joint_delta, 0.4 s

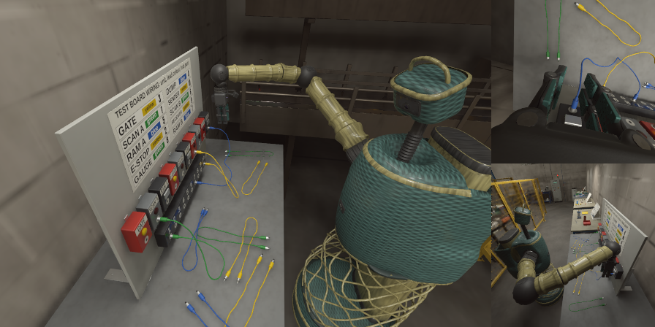R joints 137 52 52 87 -62 -96 32, 748 -432 284, -5 0 -100, 9 100 -1, 34. Torso joints 487. Base. Camera 575 726 831, 3 -81 -58, -100 -6 2

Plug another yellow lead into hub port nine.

R492477504499514514496500 B506500484
